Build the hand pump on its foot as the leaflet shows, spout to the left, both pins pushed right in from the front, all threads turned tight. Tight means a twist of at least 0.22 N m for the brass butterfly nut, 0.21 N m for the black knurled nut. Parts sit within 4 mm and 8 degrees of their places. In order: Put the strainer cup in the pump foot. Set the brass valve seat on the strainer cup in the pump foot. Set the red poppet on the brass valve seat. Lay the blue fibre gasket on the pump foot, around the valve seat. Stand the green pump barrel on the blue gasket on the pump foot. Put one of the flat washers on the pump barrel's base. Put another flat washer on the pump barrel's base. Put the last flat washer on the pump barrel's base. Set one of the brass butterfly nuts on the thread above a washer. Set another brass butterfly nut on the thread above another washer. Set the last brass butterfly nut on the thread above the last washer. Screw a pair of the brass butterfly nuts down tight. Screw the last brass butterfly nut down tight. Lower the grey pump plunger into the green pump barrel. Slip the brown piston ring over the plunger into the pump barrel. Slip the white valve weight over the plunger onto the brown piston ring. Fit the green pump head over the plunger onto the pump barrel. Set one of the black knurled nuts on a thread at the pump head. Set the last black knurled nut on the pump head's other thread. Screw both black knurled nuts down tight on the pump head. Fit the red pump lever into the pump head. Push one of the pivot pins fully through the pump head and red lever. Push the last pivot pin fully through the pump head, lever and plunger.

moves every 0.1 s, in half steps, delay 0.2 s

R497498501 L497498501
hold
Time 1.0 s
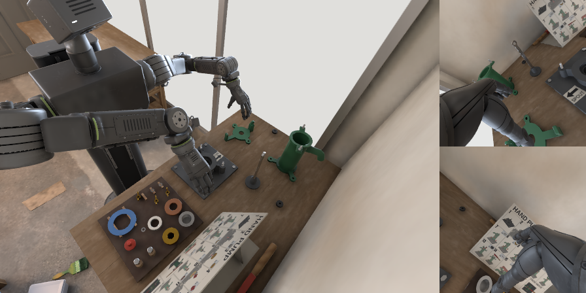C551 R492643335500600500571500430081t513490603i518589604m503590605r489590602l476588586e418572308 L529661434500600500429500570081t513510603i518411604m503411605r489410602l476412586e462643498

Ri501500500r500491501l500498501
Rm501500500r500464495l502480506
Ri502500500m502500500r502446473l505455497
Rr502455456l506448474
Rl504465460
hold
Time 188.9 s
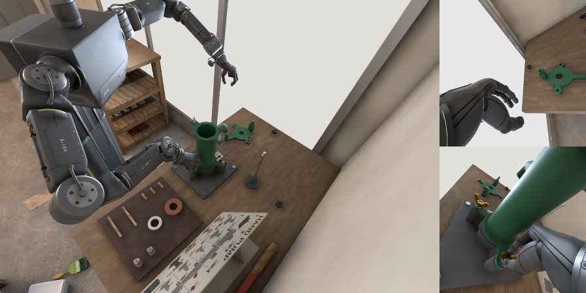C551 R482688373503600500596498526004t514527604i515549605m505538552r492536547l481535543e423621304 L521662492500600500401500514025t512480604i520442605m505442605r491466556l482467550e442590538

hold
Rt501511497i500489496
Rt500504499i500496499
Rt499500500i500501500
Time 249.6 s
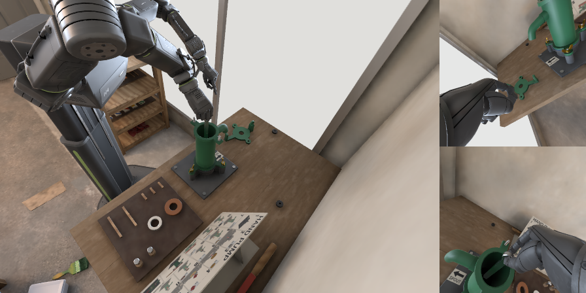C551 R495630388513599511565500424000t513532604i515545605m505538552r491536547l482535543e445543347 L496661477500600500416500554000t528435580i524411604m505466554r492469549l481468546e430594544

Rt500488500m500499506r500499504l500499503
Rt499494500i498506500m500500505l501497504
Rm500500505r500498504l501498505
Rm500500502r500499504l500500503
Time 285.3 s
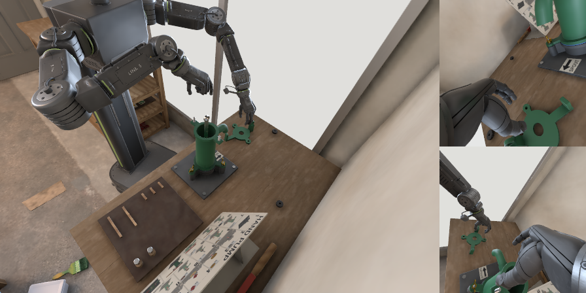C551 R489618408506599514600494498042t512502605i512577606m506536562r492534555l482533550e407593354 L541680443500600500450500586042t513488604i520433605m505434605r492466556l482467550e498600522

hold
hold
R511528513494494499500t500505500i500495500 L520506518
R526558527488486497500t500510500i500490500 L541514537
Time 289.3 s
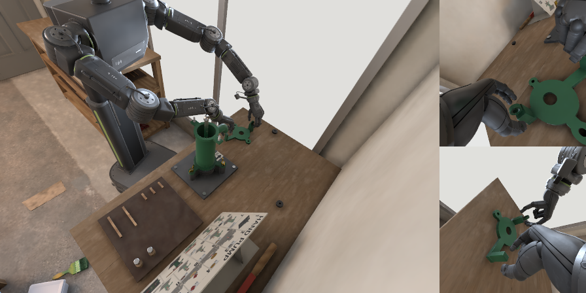C551 R521698435517594471586500551017t512518604i513560605m506536562r492534556l482533551e438626395 L557698456500600500450500586042t513488604i520433605m505434605r492466556l482467550e494619518

L496512500
hold
hold
hold
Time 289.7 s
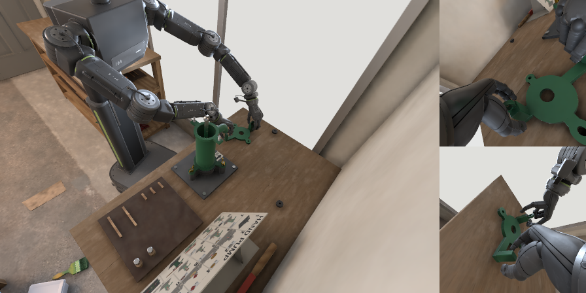C551 R521702435517594471586500551017t512518604i513560605m506536562r492534556l482533551e438629397 L557702456500600500449500586042t513488604i520433605m505434605r492466556l482467550e493623515

Rt500502500i500497500 Lt500497500i500503500m500503500
Rt500505500i500495500 Lt500494500i500505500m500505500
Ri500495500
Rt500504500i500494500 Lt500495500i500505500m500505500
Rt500504500i500494500 Lt500496500i500505500m500505500
Ri500494500 Lt500496500m500505500
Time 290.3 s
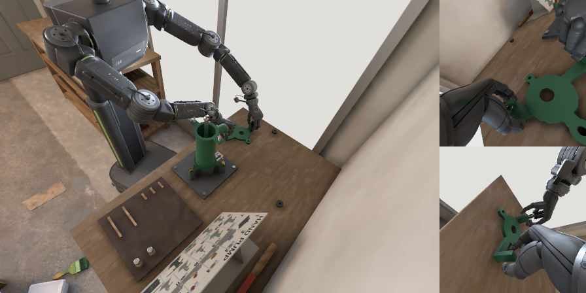C551 R521702436517594471586500551012t512522604i513556606m506536562r492534556l482533551e438629397 L557702456500600500449500586033t513483604i520437605m505438605r492466556l482467550e492623515

Rt500503500i501494500 Lt500496500i500505500m500505500
Rt500504500i500499499 Lt500496500i500505500m500505500
Ri500499499 Lt500496500m500505500
Rt500504500 Lt500498500i500501500m501500500
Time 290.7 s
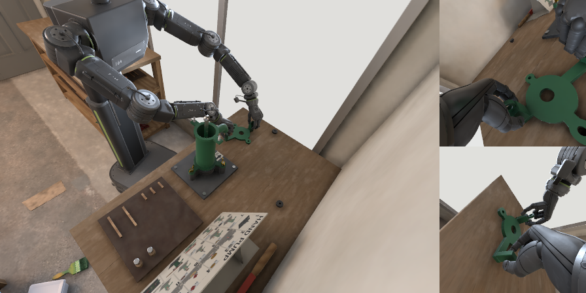C551 R521702436517594471586500551006t513525604i513551606m506536562r492534556l482533551e438629397 L557702456500600500449500586024t513479604i520442605m505443605r492466556l482467550e492623515

Rt500504500 Lt500493498i500503499m500504498r500500499l500500499
Rt500504500i500499500 Lt501484495i499507498m500507497r500500497l500500498
Rt500501500 Lt502478492i499511496m499511495l501500498
Rt501507497i502491497m500500499r500500499l501500499 Ll501500498
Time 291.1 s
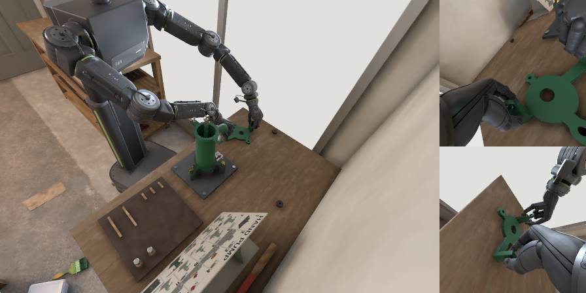C551 R521702436517594471586500551002t513530604i513551605m506536563r492534556l482533551e438629397 L557702456500600500450500586020t513477604i520445605m506445605r492466555l482467550e492623515

Rt502515494i503483493m500500497r500500497l501500498 Li498511497m499512496r500500498l501499498
Rt502521491i504478490 Lt502479493i498511497r500500498
Rm500500497l501500498 Lr500500498l500500498
Rm500500497r500500498l501500498 Lr500500498l500500498
Rr500500498
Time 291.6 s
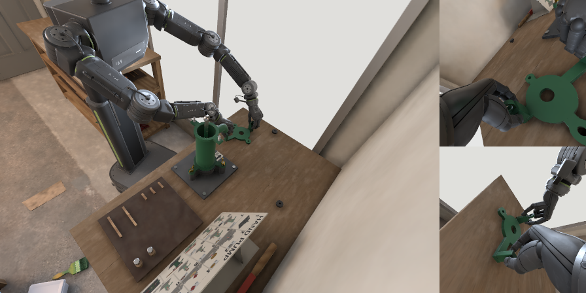C551 R521702435517594471586500551000t513531604i513549605m506536560r492534554l482533549e438629397 L557702456500600500450500586018t513476604i519446605m505446605r492466552l483466547e492623515

Rm500500497r500500498l500500498 Lm500511495r500500498l500500498
hold
Rm500500497r500500498l500500498
Lr499499498l500499499
R496486500 L496484500
R497466498m500501498r500501498l500501498 L496464500
R496440495 L494438499500498500500e517450531
R492418491498498499500 L490412494500496500500e522430538
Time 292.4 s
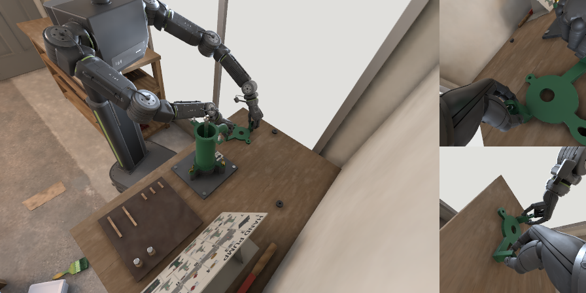C551 R521702436517594471586500551000t513531604i514549605m506536555r492534550l482533545e438629397 L557702456500600500450500586018t513476604i520446605m506446605r492466548l482466543e493623515

R486402485498496499500 L483398490500494500500e522418538
R484394479499494502500t502520491r500501499l500501499 L479386488500494500500e519412534
R483388477500494500500 L478382485500494500500e517416526
R485386478500494500500 L478382485500494500500
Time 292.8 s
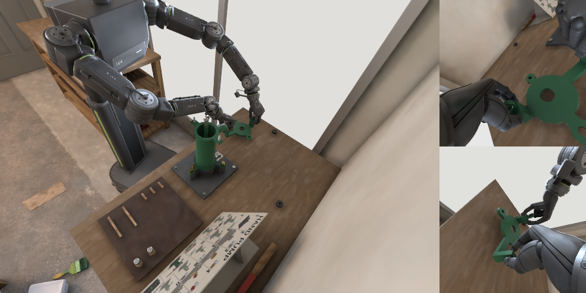C551 R521693435518594470586500551000t513531604i514549605m506537553r492534548l482534543e438623391 L556693455500600500449500586018t513476604i520446605m506446605r491465548l482465543e496613521

R483388477500494500500 L478384485500494500500
R485388478500494500500e494434462 L478384485500492500500e504428516
R483388477500492500500e491432463 L478384485e502432513
R483388477e489432466 L478384485500494500500e499436509
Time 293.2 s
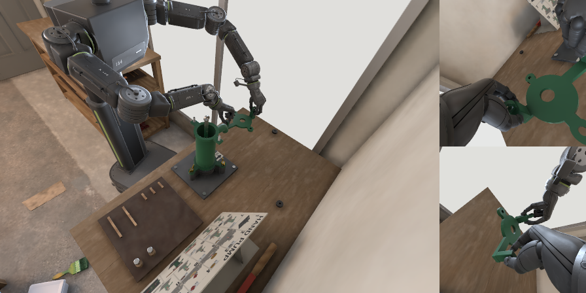C551 R519673431519594471584500554000t513532604i514549605m506537553r492535547l482535543e436613382 L553673453500600500445500584018t513476604i520446605m506446605r491465548l482465543e498599527

R483388477499494502500e487436470 L478384485500494500500e497438505
R483390477501494503500e488438477 L479386484500492500500e495440501
R484390479501492503500e486440476 L479386484e493442500
R483390477500494500500e482442478 L478386485500494500500e497464498
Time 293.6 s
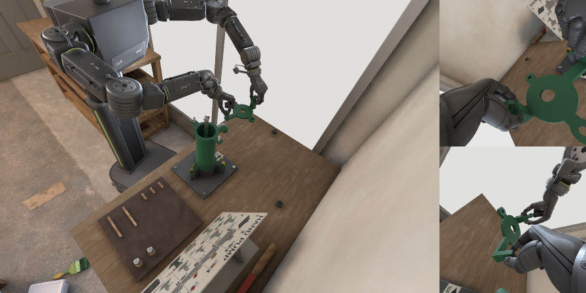C551 R517657427520594471582500557000t513532604i514549605m506537553r492535547l482535543e434602375 L551657451500600500443500582018t513476604i520446605m506446605r491465548l482465543e498588530

R483390477500494500500e481444480 L477384484500494500500e492450498
R482390476500494500500e480448482 L477386484500492500500e491446492
R479390472500492500500e477452480 L475386479500492500500
R474396464500492500500e472458477 L468392472500492500500
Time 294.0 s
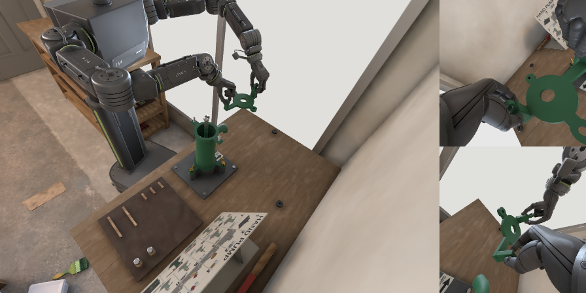C551 R515637423520594472580501561000t513532604i514549605m506537553r492535547l482535543e431592371 L547637448500600500439500579018t513476604i520446605m506446605r491465548l482465543e496579531

R467404453500492500500e463458472 L460400461501494498500
R460414442500492500500 L451412449501492498500
R450430430500492500500 L443428439500492500500
R442446420500492500500t503519492r499501499 L434446430500492500500
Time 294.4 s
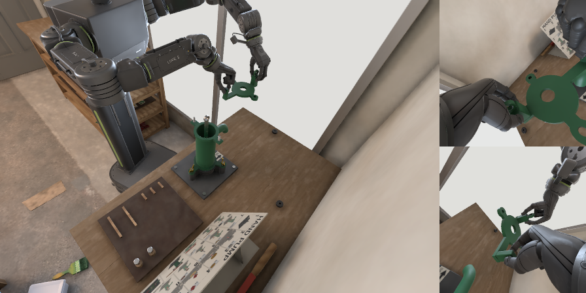C551 R512622419522594473577500564000t513532604i514549605m506537553r492535547l482535543e426584367 L544621445500600500436500577018t513476604i520446605m506446605r491465548l482465543e494569529

R436464415500494500500 L431462423500492500500
R434480411500494500500 L429478420e489470431
R434490411499494502500 L427486419500494500500
R434494411499494502500 L427492419500494500500
